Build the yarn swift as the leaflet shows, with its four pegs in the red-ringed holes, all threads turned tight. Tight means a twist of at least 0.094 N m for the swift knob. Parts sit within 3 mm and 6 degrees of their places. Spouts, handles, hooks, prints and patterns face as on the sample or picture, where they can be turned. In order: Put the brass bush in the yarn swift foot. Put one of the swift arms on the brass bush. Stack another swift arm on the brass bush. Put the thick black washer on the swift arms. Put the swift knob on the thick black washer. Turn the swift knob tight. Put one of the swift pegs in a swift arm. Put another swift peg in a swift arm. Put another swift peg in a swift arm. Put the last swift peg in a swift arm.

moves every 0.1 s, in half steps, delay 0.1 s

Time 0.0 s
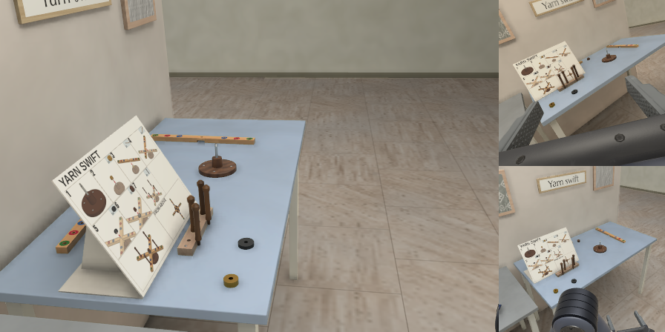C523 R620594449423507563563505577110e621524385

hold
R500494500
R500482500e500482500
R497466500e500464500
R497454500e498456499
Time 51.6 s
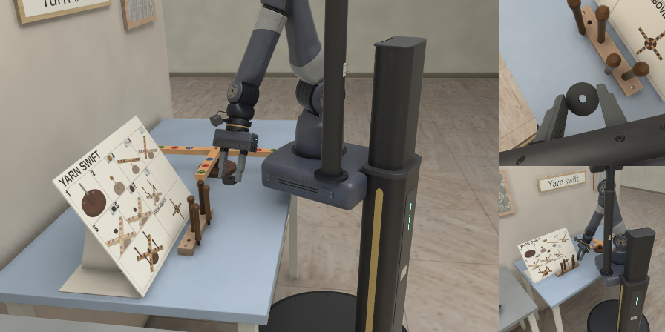C523 R480632541480589460411500546040e519502572

R475468607501528498500
R475474604501528498500
R475478607500526500500
R477480608500526500500
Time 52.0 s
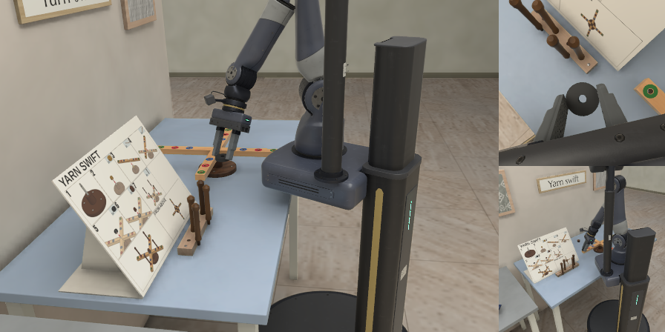C523 R475626564472590465423500563040e529499582

R477484611501528498500
R478488610503526500500
R478494613502526501500
R480498614500526500500
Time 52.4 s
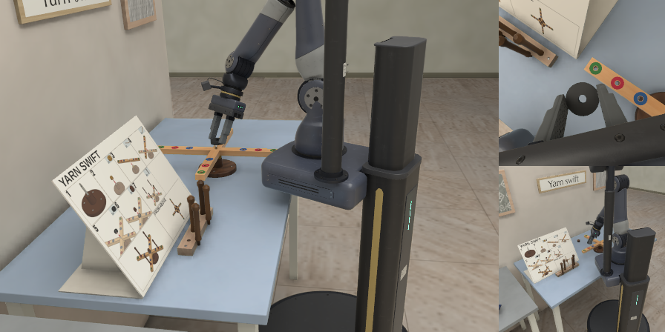C523 R470622588466590472437500577040e532498588

R481504612500526500500
R484508612500526500500
R488518610500524500500
R489530606503522500500
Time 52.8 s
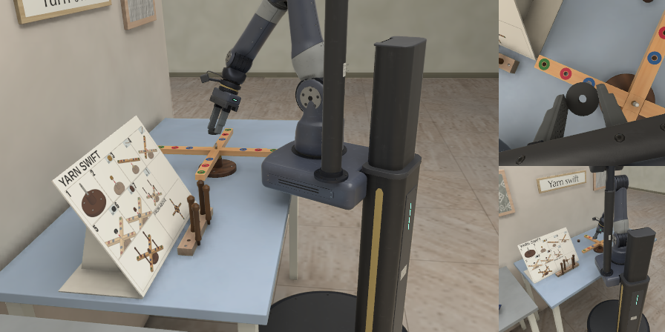C523 R467623612461590479453501588040e527500596

R492544593503520500500
R496552573500516500500
R499548544
R500534518
